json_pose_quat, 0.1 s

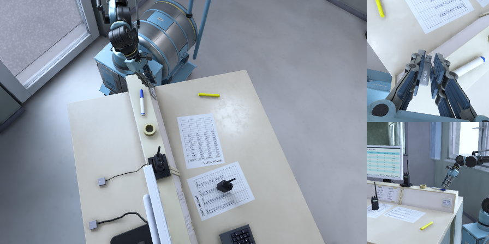R 472 326 946, -1 57 -82, 100 2 0, 18. Camera 1008 709 1983, -40 -12 -91, -53 84 12
{"arm": {"position": [0.472, 0.326, 0.946], "rotation": [0.210, -0.669, -0.682, -0.209], "gripper": 0.018}}

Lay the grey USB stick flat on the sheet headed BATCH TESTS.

{"arm": {"position": [0.469, 0.377, 0.936], "rotation": [0.205, -0.699, -0.649, -0.219], "gripper": 0.012}}
